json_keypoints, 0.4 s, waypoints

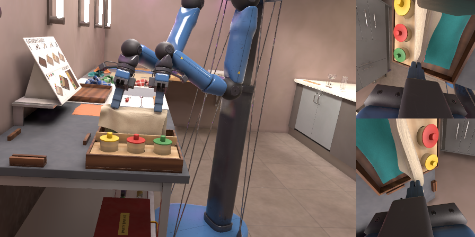R 562 183 1019, 31 31 -90, 34 85 41, 2. L 417 241 1018, 19 36 -92, -34 -85 -40, 2. Base. Camera 859 1256 1286, -45 -86 -26, -89 44 10
{"right": {"points": [524.8, 146.4, 1126.9, 558.4, 173.8, 1014.5, 565.9, 192.5, 1023.4]}, "left": {"points": [394.8, 197.9, 1127.8, 413.6, 231.2, 1013.5, 421.2, 249.9, 1022.3]}, "base": [0.0, 0.0, 0.000]}

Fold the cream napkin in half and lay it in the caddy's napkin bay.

{"right": {"points": [530.4, 172.3, 1104.2, 561.7, 197.7, 990.6, 568.8, 217.1, 999.1]}, "left": {"points": [402.1, 219.2, 1105.4, 415.2, 251.0, 989.8, 422.5, 271.0, 998.5]}}
